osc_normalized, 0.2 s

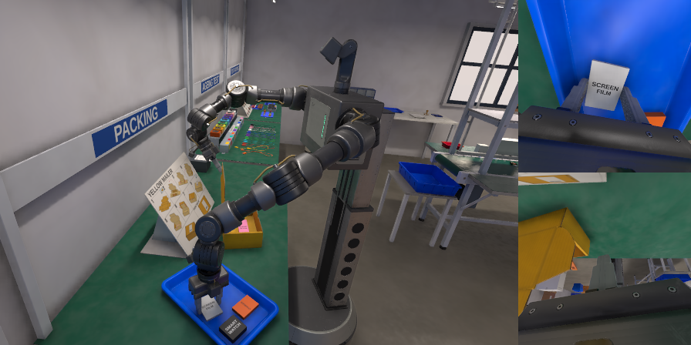R 523 -149 193, -53 19 -83, -11 -98 -15, 0. L 593 476 17, 0 0 -100, -91 -42 0, 56. Base. Camera 610 1115 774, -20 -89 -42, -98 18 8

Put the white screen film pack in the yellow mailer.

[0.000, 0.000, 0.000, 0.000, 0.000, 0.000, 1.00, -0.004, 0.000, 0.003, 0.001, 0.004, -0.001, 0.04, 0.000, 0.000, 0.000]
